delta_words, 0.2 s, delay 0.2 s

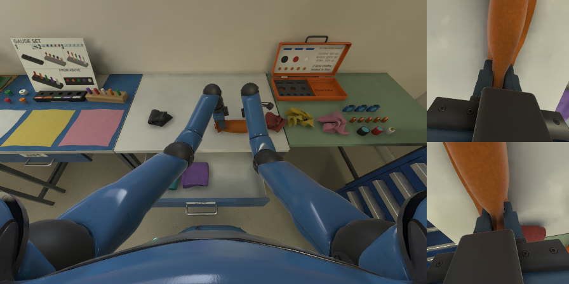R 209 664 567, 24 97 4, 0 -4 100, 21. L 51 665 564, 25 97 4, 0 4 -100, 20. Base. Head 0 56. Camera 1499, 0 83 56, 100 0 0

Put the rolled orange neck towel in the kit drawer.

R right 1 up 1 tipaway 0 close 4 L left 1 up 2 away 1 tipaway 0 close 4 B500500500 E500500
